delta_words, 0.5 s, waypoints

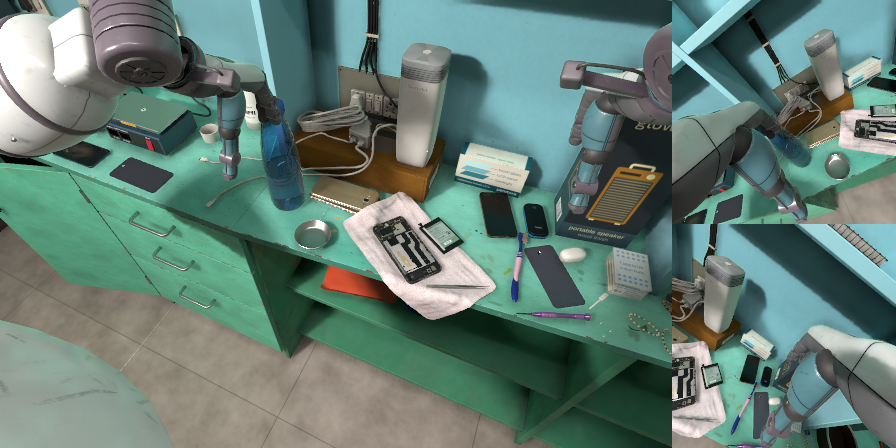R 315 387 418, 0 100 0, 34 0 94, 83, tips 21 -14 152, 22 124 154, 8 54 95. L -156 407 521, 0 100 0, -34 0 -94, 119, tips 22 14 152, 30 -130 154, 6 -130 154. Camera 671, -4 77 64, 100 5 0

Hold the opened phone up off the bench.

R left 20 down 23 away 2 ccw 6 close 23t500517501i500484500m500500498 L right 31 down 18 near 13 cw 6 close 28t500483501i500518501m500518500
